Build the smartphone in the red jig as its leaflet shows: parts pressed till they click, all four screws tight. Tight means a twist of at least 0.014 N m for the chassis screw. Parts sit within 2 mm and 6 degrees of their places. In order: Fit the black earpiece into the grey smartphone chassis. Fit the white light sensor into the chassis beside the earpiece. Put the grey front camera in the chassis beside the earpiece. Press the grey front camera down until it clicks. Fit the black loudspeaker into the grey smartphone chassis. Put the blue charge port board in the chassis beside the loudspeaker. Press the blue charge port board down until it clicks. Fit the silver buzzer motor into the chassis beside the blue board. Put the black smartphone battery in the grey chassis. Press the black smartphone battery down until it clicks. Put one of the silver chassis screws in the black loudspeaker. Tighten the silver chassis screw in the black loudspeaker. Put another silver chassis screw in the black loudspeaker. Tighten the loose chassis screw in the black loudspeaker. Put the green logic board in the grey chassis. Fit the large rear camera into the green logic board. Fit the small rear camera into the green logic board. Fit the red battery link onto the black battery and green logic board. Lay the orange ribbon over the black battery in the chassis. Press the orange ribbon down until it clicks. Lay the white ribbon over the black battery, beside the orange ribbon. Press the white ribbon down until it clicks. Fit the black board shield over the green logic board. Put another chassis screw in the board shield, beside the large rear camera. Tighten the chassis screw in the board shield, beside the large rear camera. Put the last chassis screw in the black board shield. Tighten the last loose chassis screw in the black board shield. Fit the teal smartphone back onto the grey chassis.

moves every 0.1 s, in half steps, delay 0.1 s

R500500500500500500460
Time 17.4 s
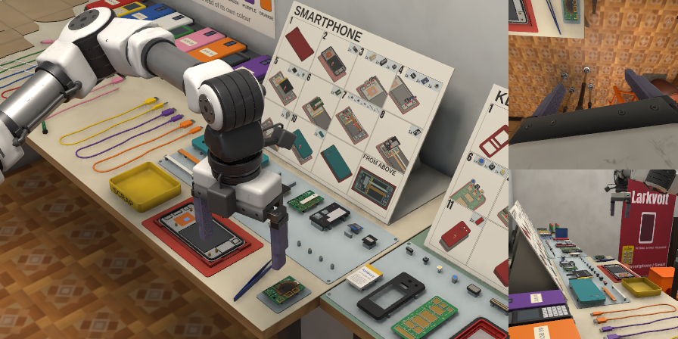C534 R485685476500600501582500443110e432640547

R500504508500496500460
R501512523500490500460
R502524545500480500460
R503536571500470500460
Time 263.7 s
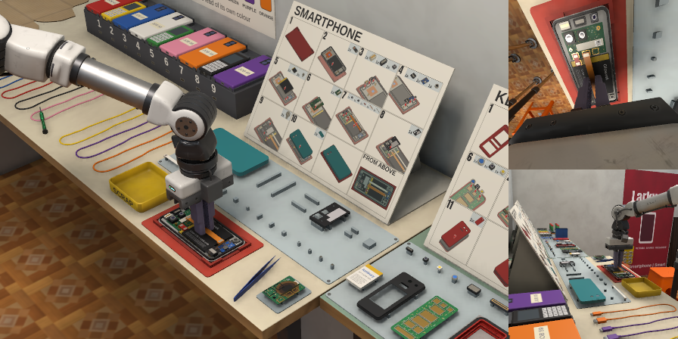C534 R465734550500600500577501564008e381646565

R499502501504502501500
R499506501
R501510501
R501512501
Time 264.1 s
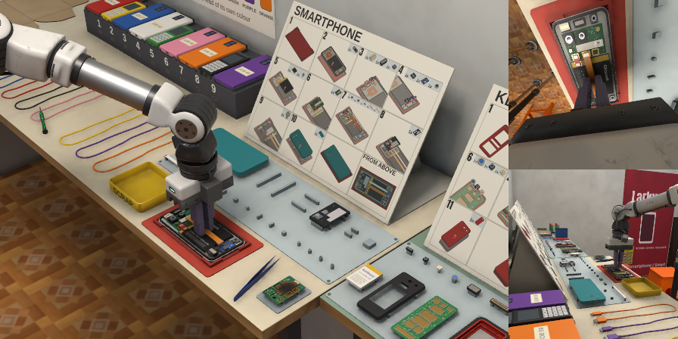C534 R465734550499600501577500564008e382645565

R500512500
hold
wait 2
R500506500501500501510
R500504500501500501505
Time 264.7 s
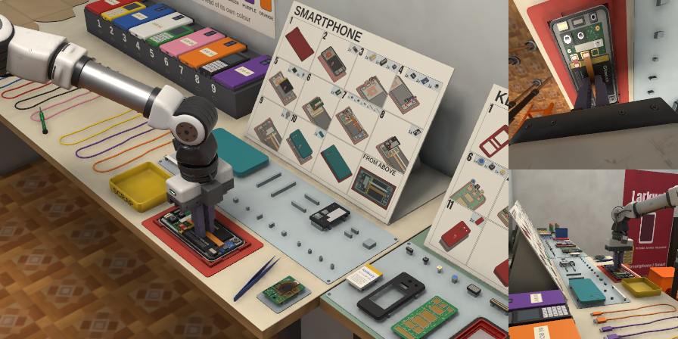C534 R465735550499600501577500564008e382646565

hold
hold
hold
hold
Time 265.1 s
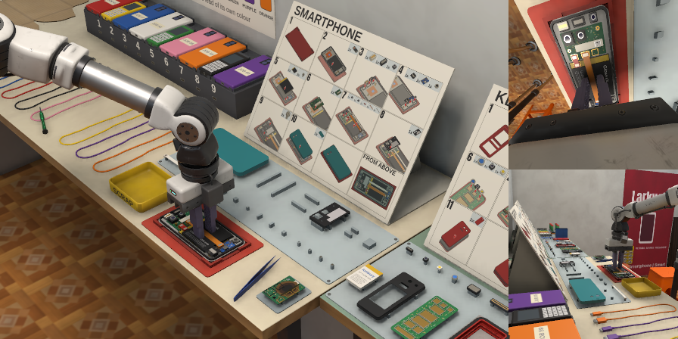C534 R465735550499600502577500564014e383646565

R499496501
R499490501
R500490500
hold
hold
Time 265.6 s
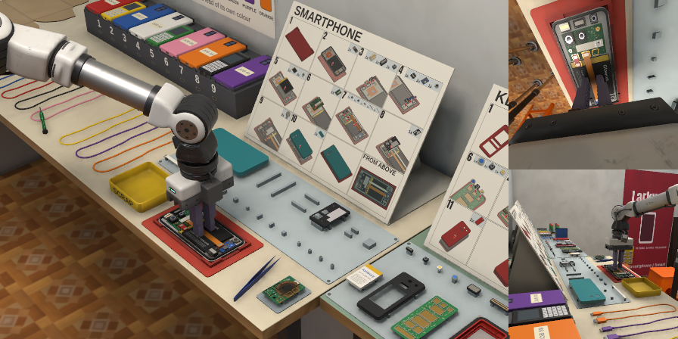C534 R465734550499600502577500564013e382645564

hold
R494500495497500497500
R488502489496500496500
R488508492
R496512496
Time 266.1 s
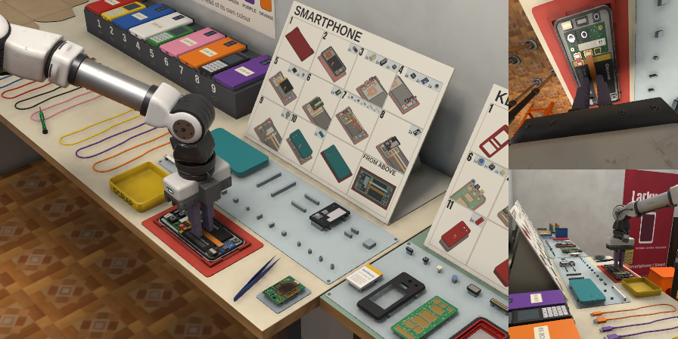C534 R464734549500600500577500564013e380645565

R500516500
R500516500
R500516500
hold
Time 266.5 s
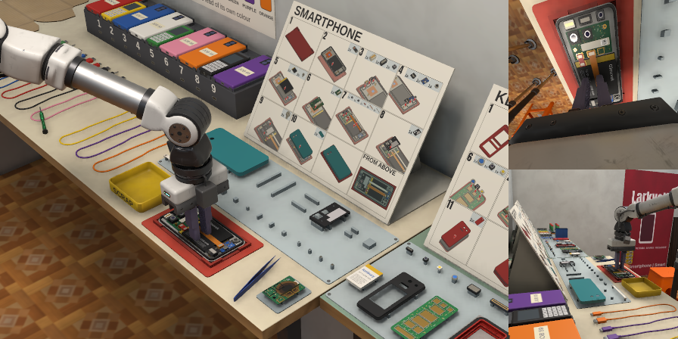C534 R463735548501600501577499564013e380646565

hold
R499506499
R499496499
R499482499
R500470500497500500500
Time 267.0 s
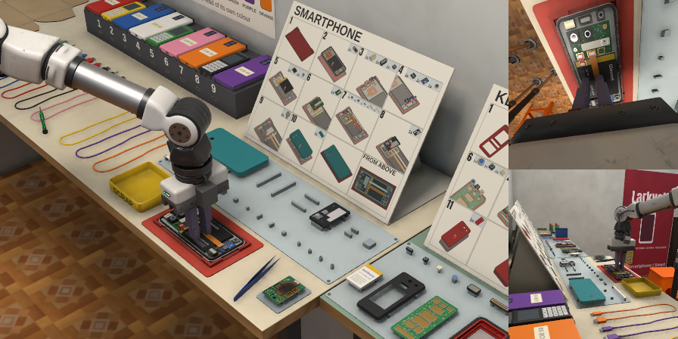C534 R463735548500600500577499564013e380646565

R500474500
hold
hold
hold
hold
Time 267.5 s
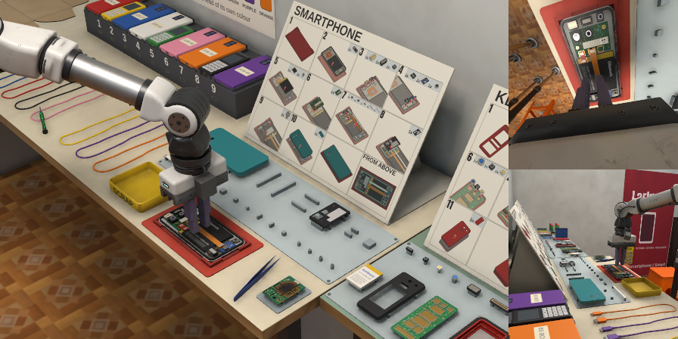C534 R463731548501600499577500564013e378644564

R498494511500500500503
R494490527
R487492556
R480498582
R475500602501498501500
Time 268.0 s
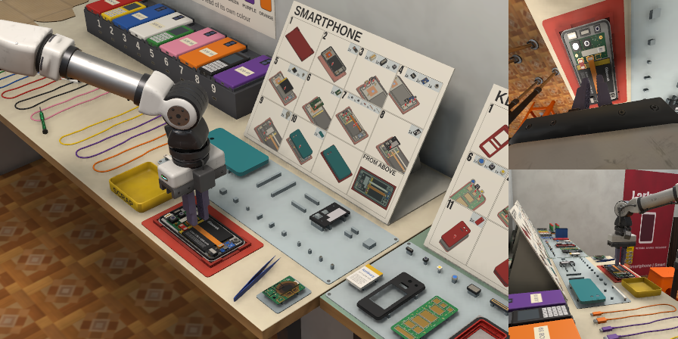C534 R462729554501600499577500564016e376644564

R473500610
R473500613
R473500613
R473500613
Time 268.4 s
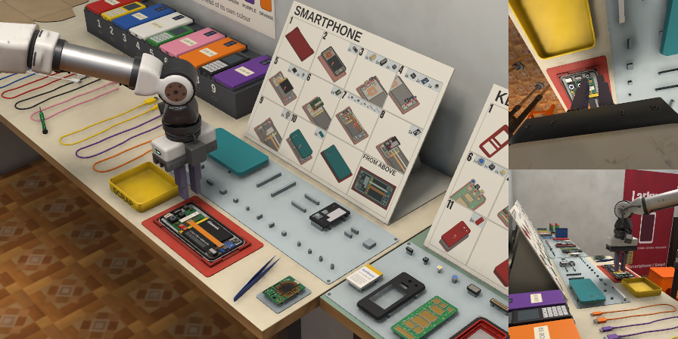C534 R457729575500600499577500564016e371646564

R474500612
R474502606
R478506596
R485518564
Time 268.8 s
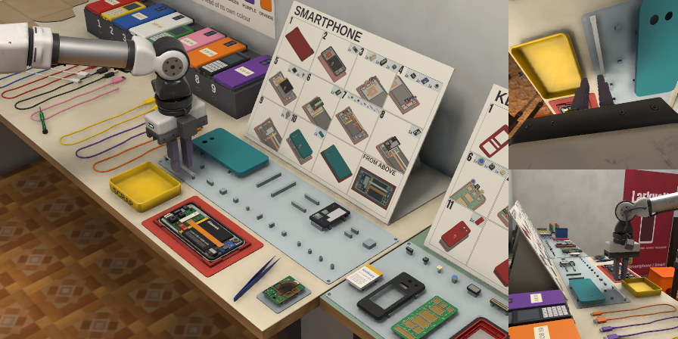C534 R452729597500600499577500564016e370650565

R493524531
R499520507
hold
hold
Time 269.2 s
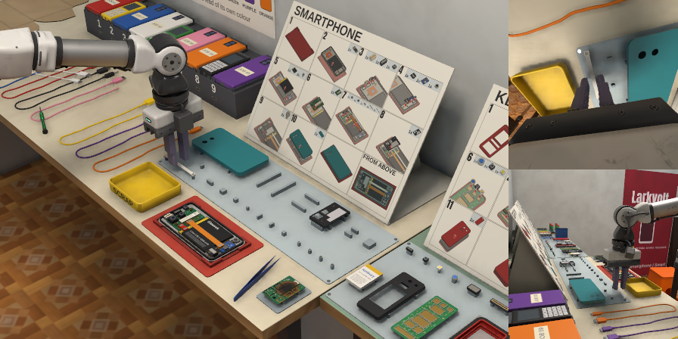C534 R450733606500600499577500564016e372653565

hold
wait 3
R500508500
R500514500
R500514500
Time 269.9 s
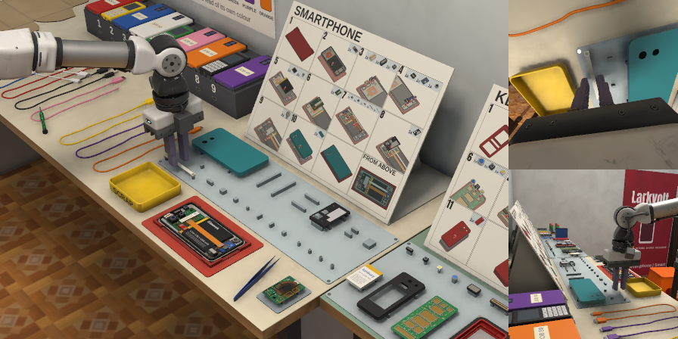C534 R450734606500600500577500564016e372654565

hold
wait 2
R500500500500500500483
hold
hold
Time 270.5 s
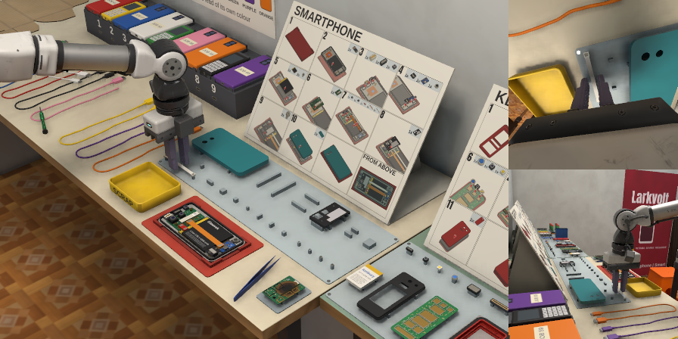C534 R450735606500600500577500564016e372655566

hold
hold
hold
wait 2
R500486500
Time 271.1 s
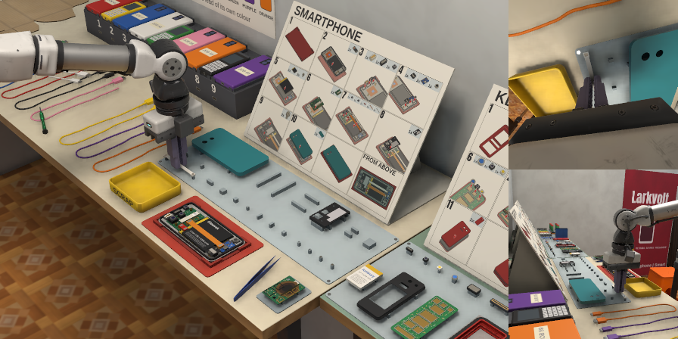C534 R450735606500600500577500564005e372655566

R503470494
R513462465
R524470432
R534482404
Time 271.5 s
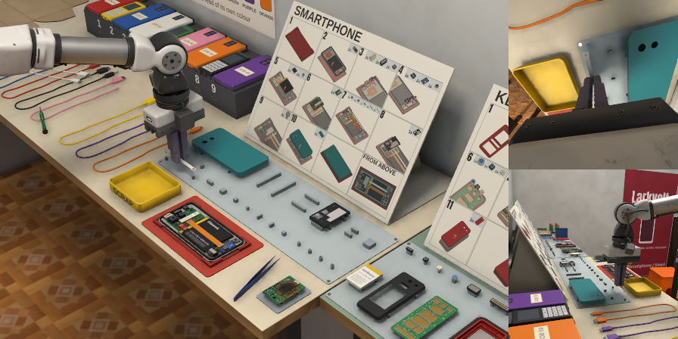C534 R452729599500600500577500564005e371650565

R537492393
R538500386
R540502388
R540500385
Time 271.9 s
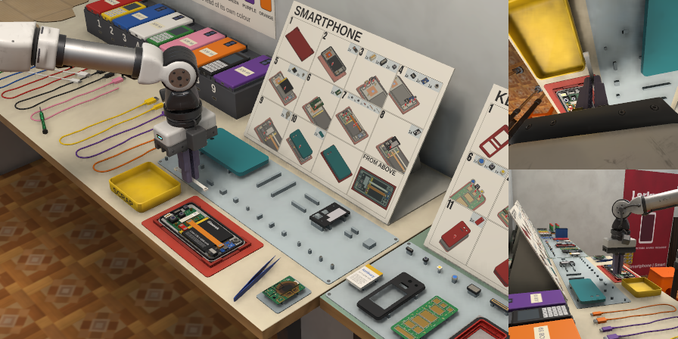C534 R458729580500600500577500564005e372647564

R540500388
R537504391e541486499
R534510404e547492499
R522520437
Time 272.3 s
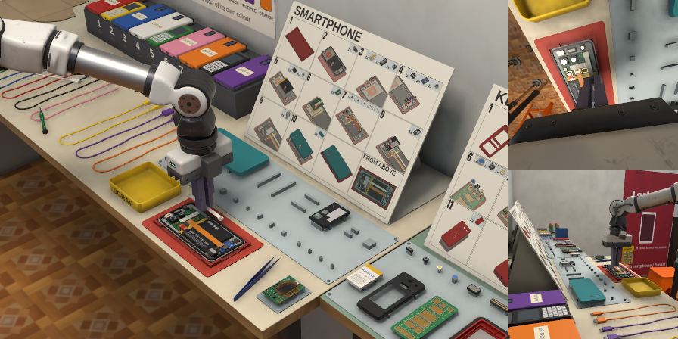C534 R466729558500600500577500564005e379644564

R510528471
R504522493
R501508499
hold
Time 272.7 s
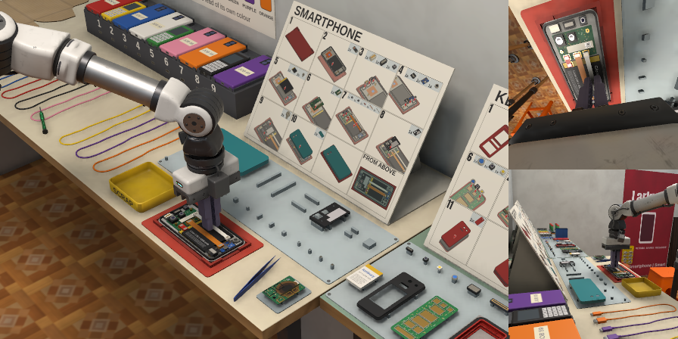C534 R468733552500600500577500564005e384645565

hold
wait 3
R497502500501500501500
R497504500502500504500
R497508500
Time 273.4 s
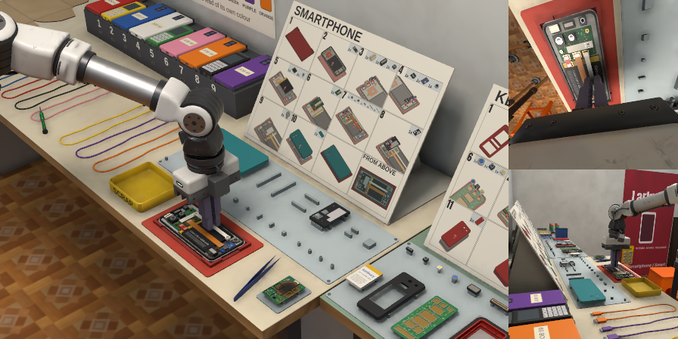C534 R468733552500600500577500564005e384645565

R500510500501500501500
R500512500
R500510500
R499508501
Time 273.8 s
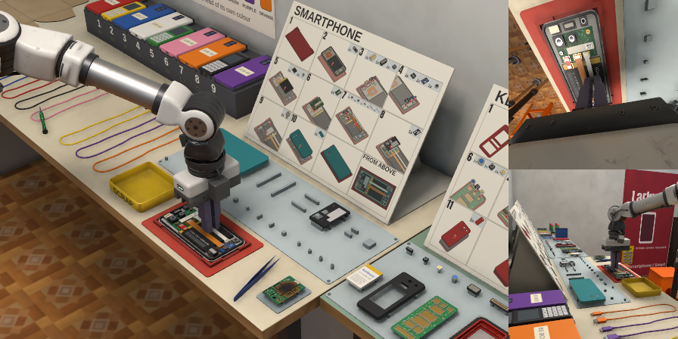C534 R468735552498600501577501564005e385646565

hold
hold
R499504501500500500510
R499504501500500500505
hold
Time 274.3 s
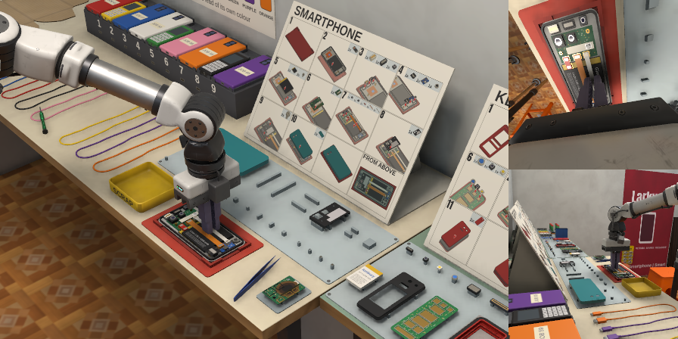C534 R468735552499600501577501564005e385646565

hold
hold
R499502499
R499496499
R499490499
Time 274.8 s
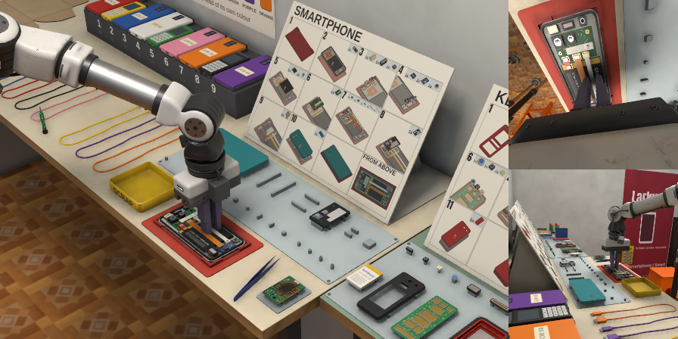C534 R468735552499600501577500564010e385646565

R499490499
hold
hold
hold
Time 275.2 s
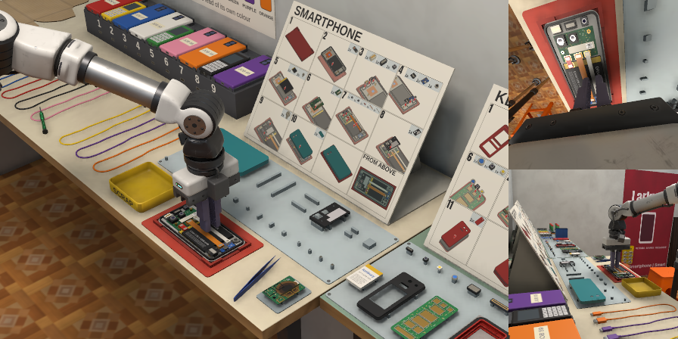C534 R468734552499600501577501564010e384645565

R507500507
R513502512499500499500
R510508509
R504512504
R500514500
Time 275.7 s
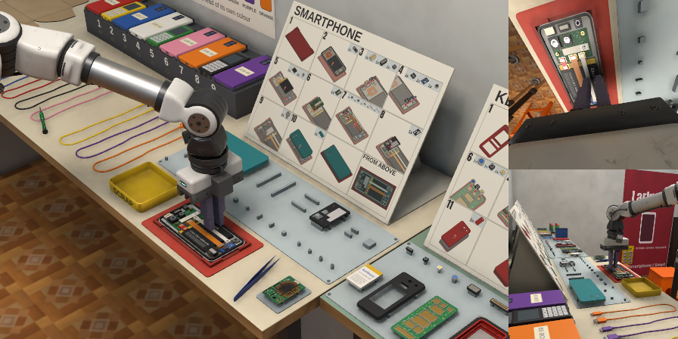C534 R469734554499600500577501564010e385646565

R500514500
R500516500
hold
hold
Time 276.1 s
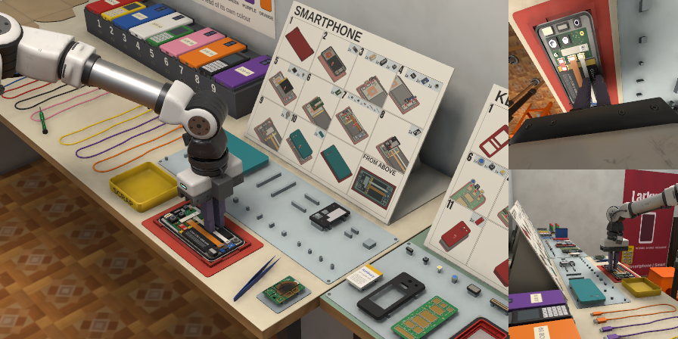C534 R469735554499600500577501564011e386647565

R501504501
R501494501
R501480501
R500468500
R499474499
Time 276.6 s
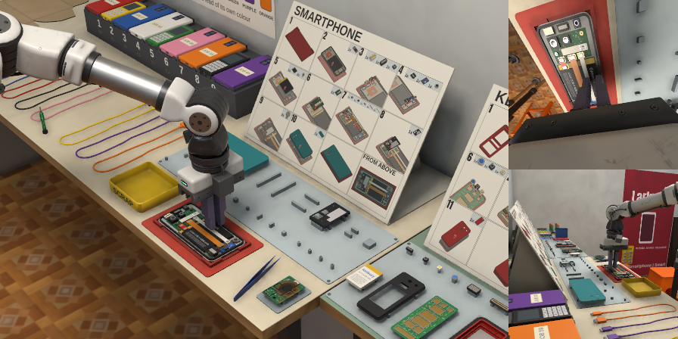C534 R470733554499600500577501564010e385646565

hold
R500500500
hold
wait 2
R510496501499500499540
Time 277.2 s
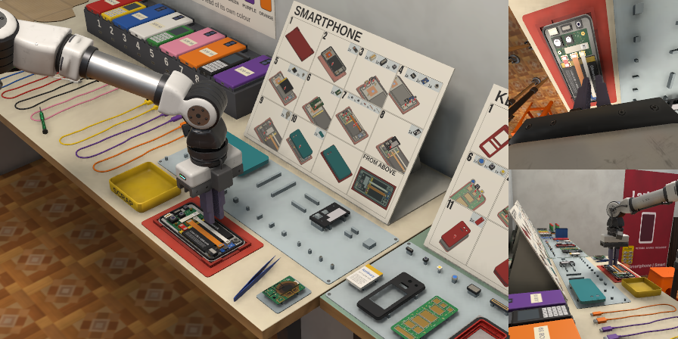C534 R469731554499600500577501564010e385644564

R523494502499500499540
R550494505500500500540
R573496506500500500540
R594498510500500500540
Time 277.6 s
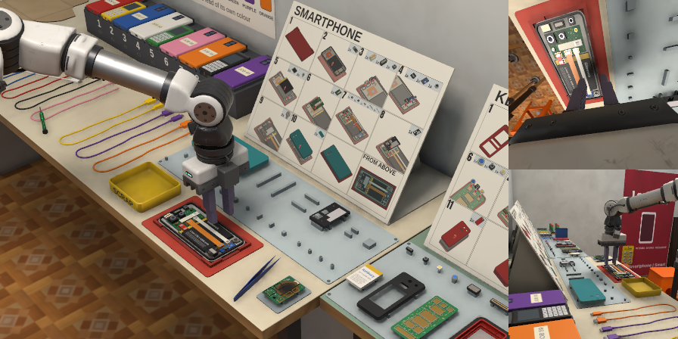C534 R474730554500600500577501564033e388645564

R601498511
R605500509
R607500510501500499500
R607500510
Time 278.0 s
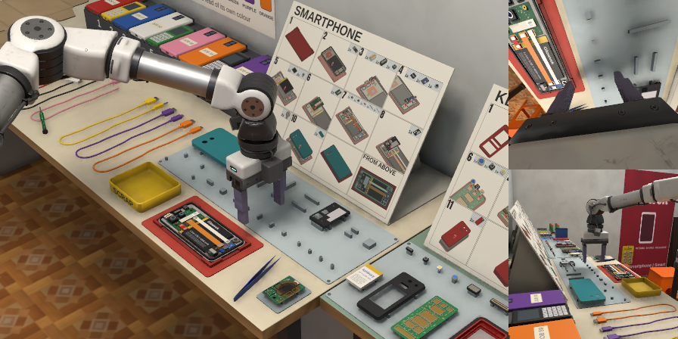C534 R494729556499600499577501564073e406649562

R604498511
R598500508
R587504509
R558514507
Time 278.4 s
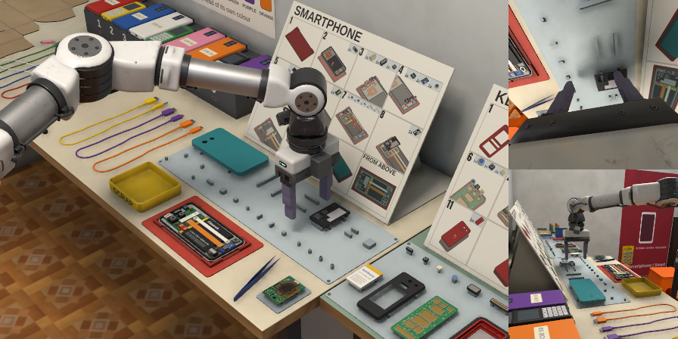C534 R514729558499600499577501564073e426654555

R529520504
R509516502
hold
hold
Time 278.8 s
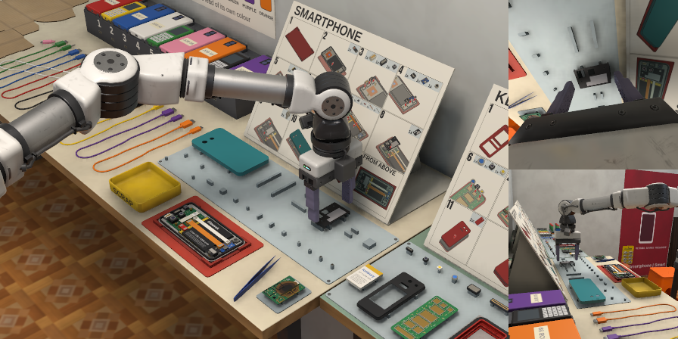C534 R522732559500600499577501564073e434658550

hold
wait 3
R500506500
R500510500
R500514500
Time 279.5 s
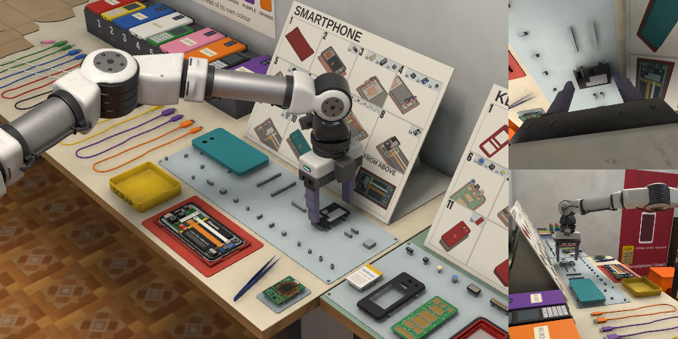C534 R522732559500600500577500564073e434658550

R500512500
R500508500
hold
hold
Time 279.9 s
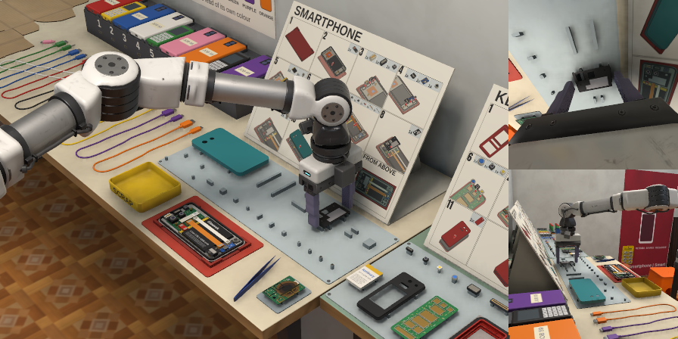C534 R522735559500600499577500564073e434660550

R500500500500500500460
R500502500500500500460
R500502500500500500460
hold
R500500500500500500460
R500500500500500500490
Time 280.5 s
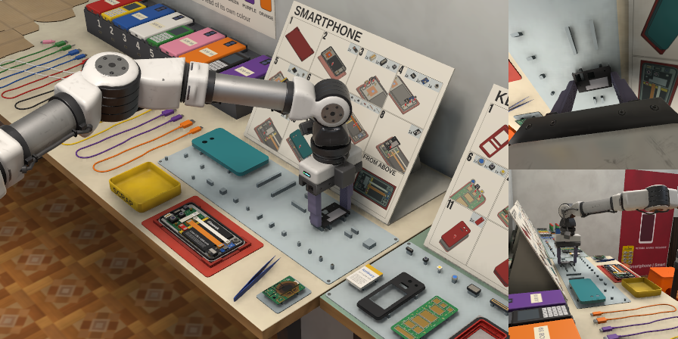C534 R522735559500600500577500564063e434660550

R500500500500500500490
R500500500500500500490
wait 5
R500486500
R494472500
R466464502
R432472503
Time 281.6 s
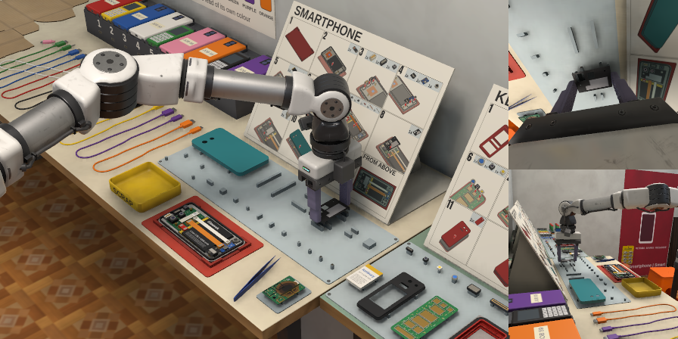C534 R522732559500600500577500564063e433658550

R403484506
R388494504
R383500504
R383502504
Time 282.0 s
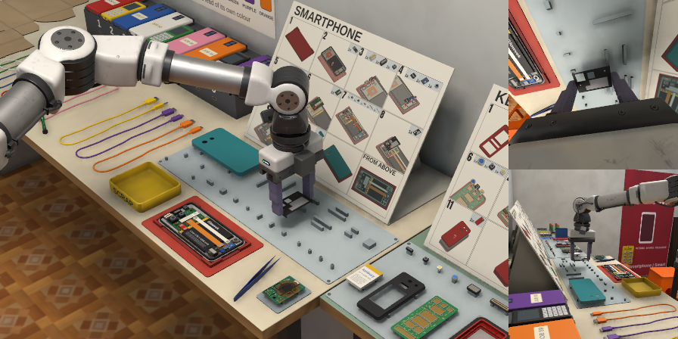C534 R502729559501600500577499564063e416652559

R381504506
R381504506
R381502506
R383502504
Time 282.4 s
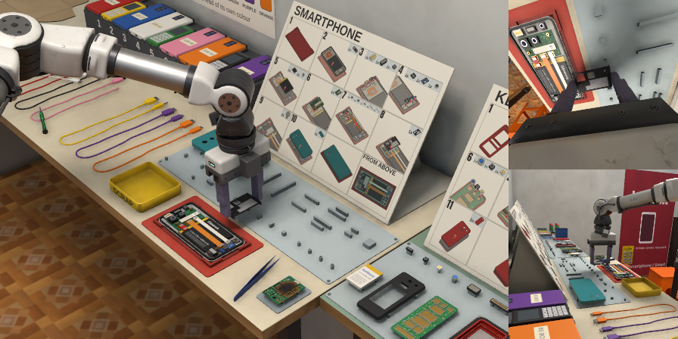C534 R479729561501600500577499564063e394647564

R388506504
R401510505500502500500
R435518503
R469526501
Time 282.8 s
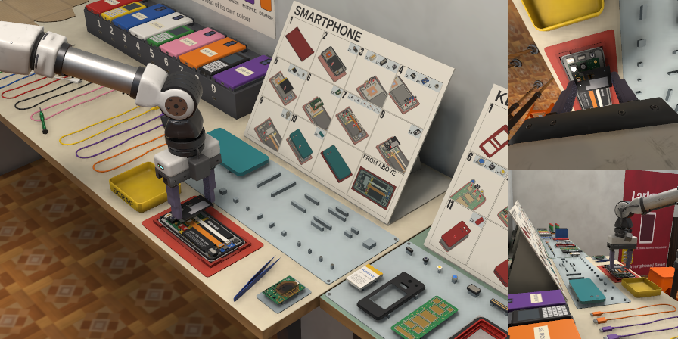C534 R458730561501600500577499564063e374644564

R492522500499500501500
hold
hold
hold
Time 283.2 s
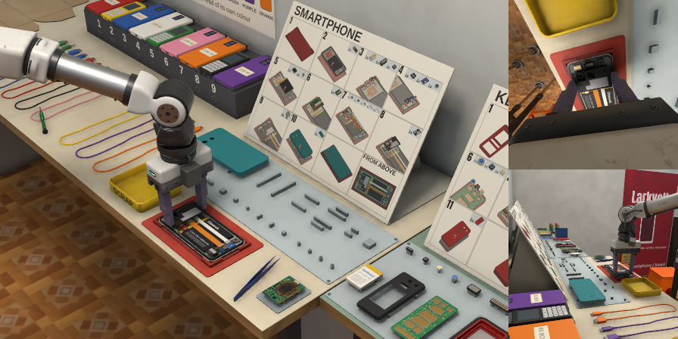C534 R456734561500600500577500564063e370645564

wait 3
R500500500500498500500
hold
R500506500
R500514500
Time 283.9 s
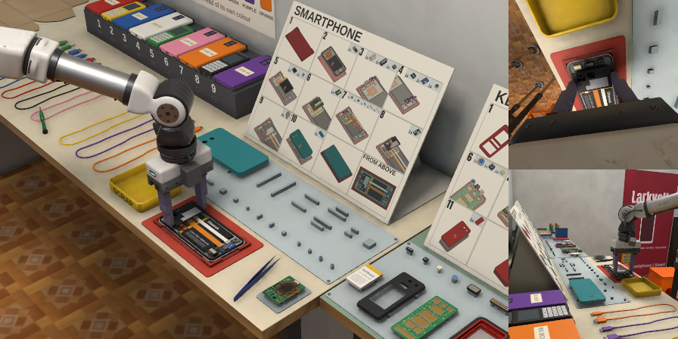C534 R456734561500600500577500564063e371645564

R500518500
R500516500
R500514500
hold
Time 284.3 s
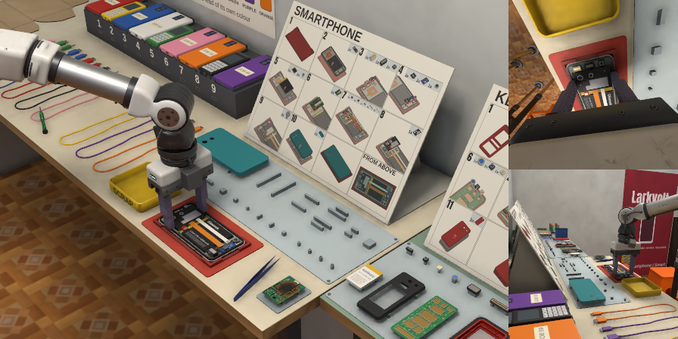C534 R456735561500600500577500564063e371646564

hold
R500506500500500500510
R500500500500500500505
R501498499
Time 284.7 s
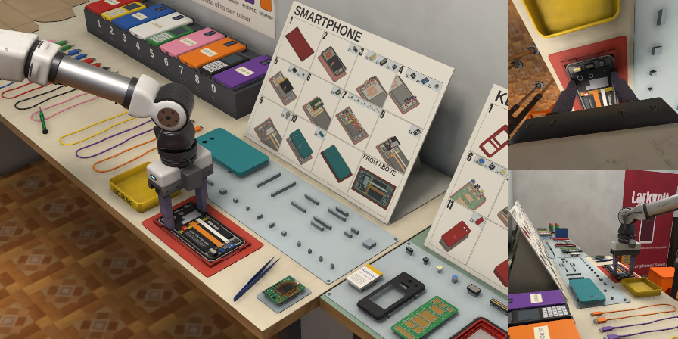C534 R456736562500600500577500564063e371646564

hold
hold
hold
R499498501
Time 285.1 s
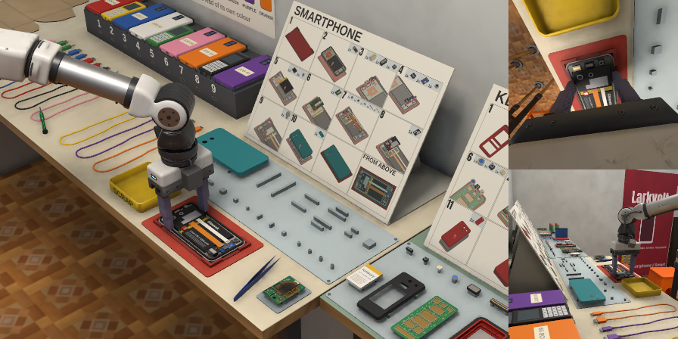C534 R456735561500600500577500564068e371646564

R499492501
R500482500
R500474500
R500480500
